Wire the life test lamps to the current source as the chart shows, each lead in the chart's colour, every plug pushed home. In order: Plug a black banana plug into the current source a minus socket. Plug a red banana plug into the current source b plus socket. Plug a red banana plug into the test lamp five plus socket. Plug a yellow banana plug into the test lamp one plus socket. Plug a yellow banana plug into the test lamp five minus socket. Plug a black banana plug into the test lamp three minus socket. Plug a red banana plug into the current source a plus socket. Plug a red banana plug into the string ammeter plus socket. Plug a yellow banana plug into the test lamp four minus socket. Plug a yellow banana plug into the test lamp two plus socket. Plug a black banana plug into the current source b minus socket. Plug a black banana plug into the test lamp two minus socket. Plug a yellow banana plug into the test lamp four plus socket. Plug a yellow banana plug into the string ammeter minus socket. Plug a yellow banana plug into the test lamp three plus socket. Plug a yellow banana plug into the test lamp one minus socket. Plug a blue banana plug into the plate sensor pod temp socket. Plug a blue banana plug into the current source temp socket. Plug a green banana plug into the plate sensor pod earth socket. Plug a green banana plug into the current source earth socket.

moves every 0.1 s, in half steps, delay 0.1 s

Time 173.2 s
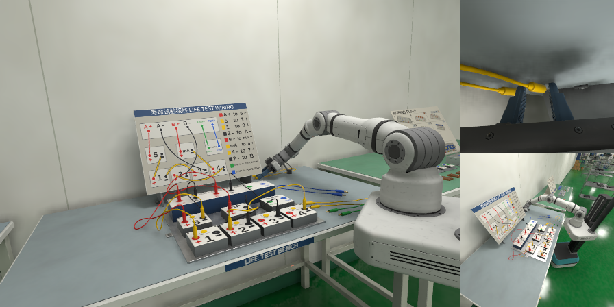C511 R531602607418557494508500400028e600526530

hold
hold
hold
hold
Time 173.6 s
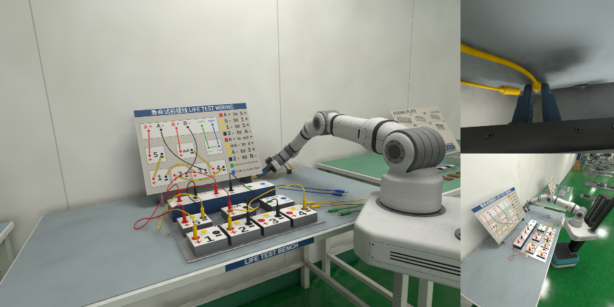C511 R531601607418557494508501400011e600526530

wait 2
R504476498
R507448493
R520416486
R535406474
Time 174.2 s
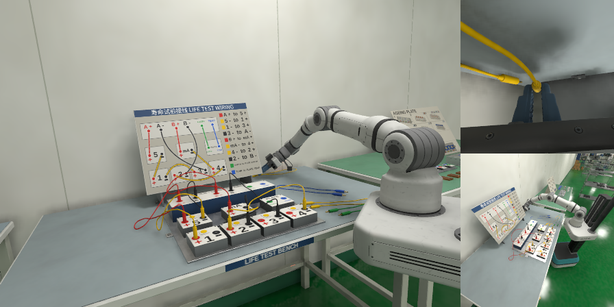C511 R533593605418557494507501400011e601516528

R549396470
R554392465498498498500
R558390463500496496500
R562392463499496494500
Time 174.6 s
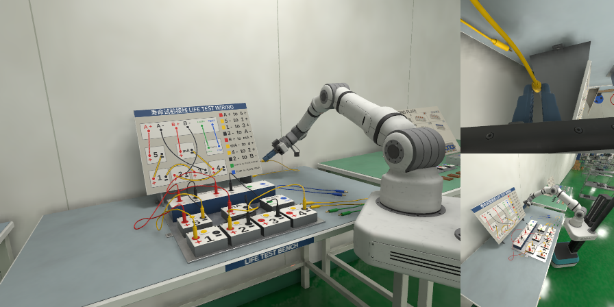C511 R542574600419558494507500400011e606499524

R566394462501494492500
R568396462501494490500
R568396460501494488500
R570398460500494486500
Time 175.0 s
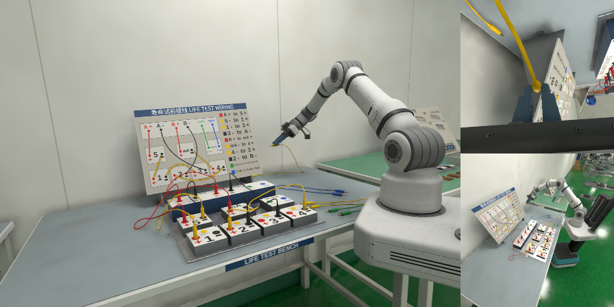C511 R557550591423563492511501401011e614476511

R574400459500492482500
R576402457502490482500
R575404455502490480500
R577406453503490477500
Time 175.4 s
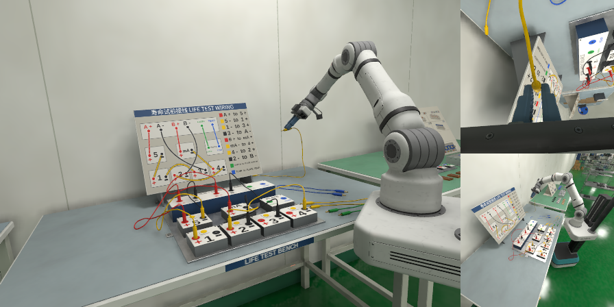C511 R570533584430571490515501401011e618466503

R579408453503488475500
R581410448505488473500
R582414444505486471500
R581418438506484467500
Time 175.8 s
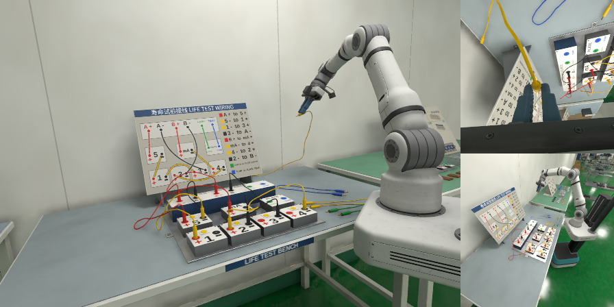C511 R586515574444582488523501403011e622456490

R583424432510482463500
R582434424513480458500
R574452413515478454500
R562476408519478452500
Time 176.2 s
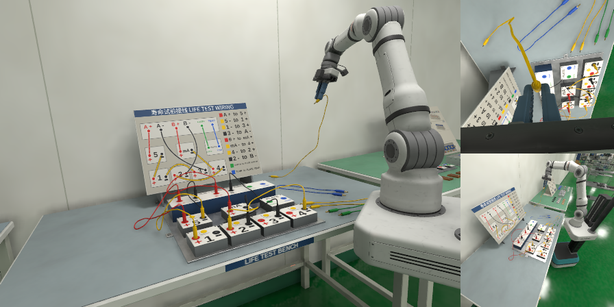C511 R604500557472596490537501407011e623445470

R537512405521478451500
R515540404522478451500
R491564408521478455500
R474576414520480461500
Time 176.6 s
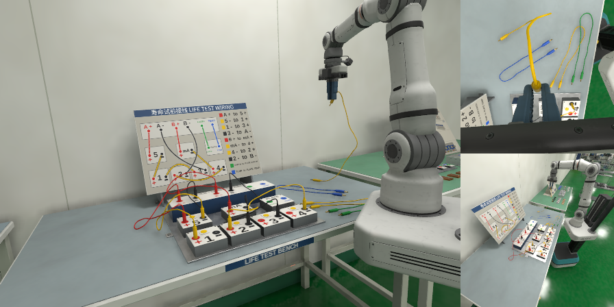C511 R609504541502600502549501413011e622440451

R461582422518484468500
R453580425517486474500
R445578426516486478500
R441574426516488480500
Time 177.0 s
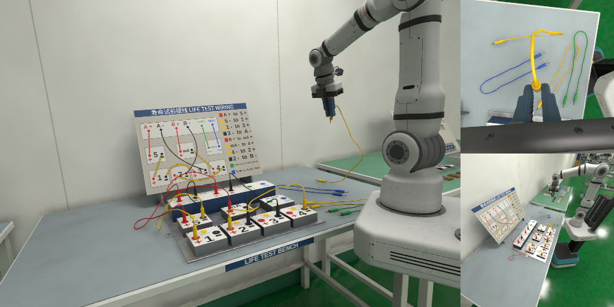C511 R601521525523596516558500419011e624438435

R435570427514490482500
R431566425512490484500
R427562424510492485500
R422554420511492487500
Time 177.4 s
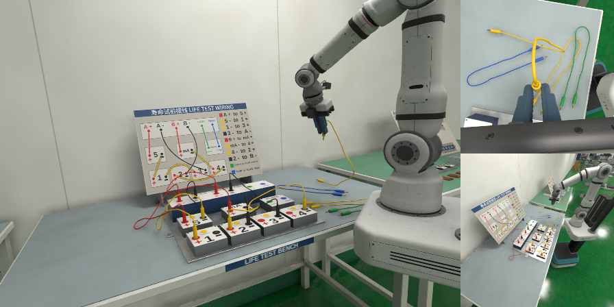C511 R585536507534589529565500424011e624438434

R420546419509494489500
R418538417509494491500
R416532415507496491500
R411526414505496493500
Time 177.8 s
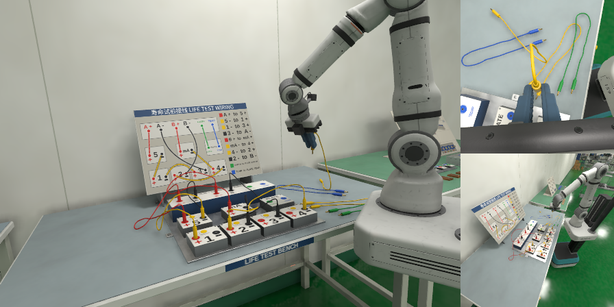C511 R571544492539585537568501427011e617438437

R411526412503498494500
R413528411504498496500
R416542415
R425558424
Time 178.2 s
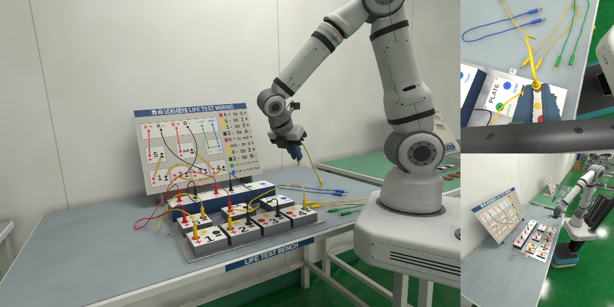C511 R552551472541581541570501429011e597442437

R448586448
R473608473498500500500
R491610493
R496598498
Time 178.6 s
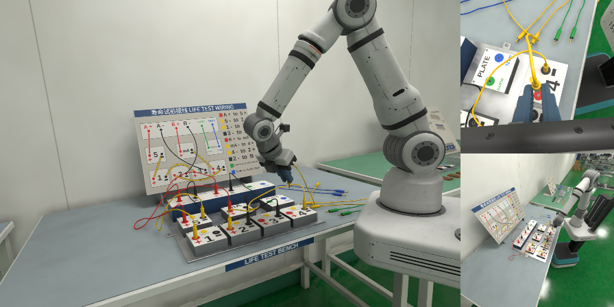C511 R545571465542581541570500429011e578449437

R498578500
R500558500
R502532500
R502512500
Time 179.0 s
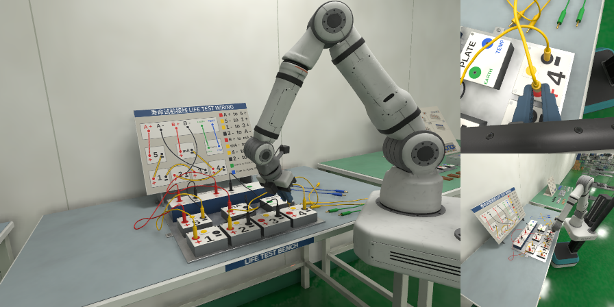C511 R544583465541582541570500429011e569455437

hold
hold
hold
R498508502
R498516504
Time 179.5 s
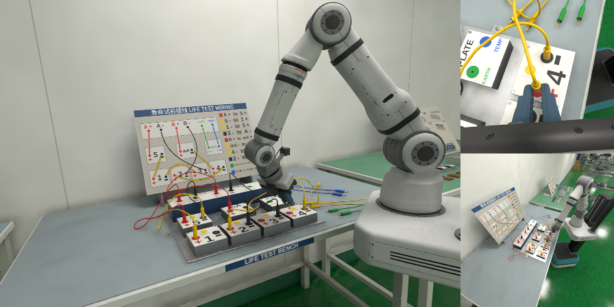C511 R544584465541582540570500429011e568455438

R498518504
R500516502
R500514500
R500512500
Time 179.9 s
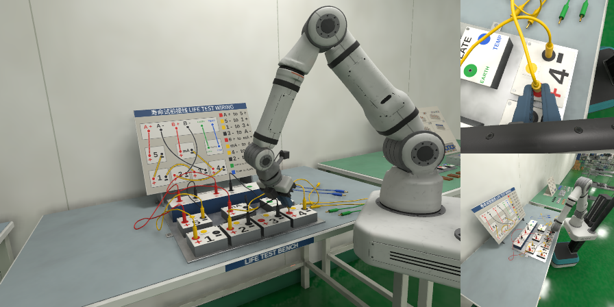C511 R544587466541582540570500429011e565457438

R500508500
hold
hold
R500510502
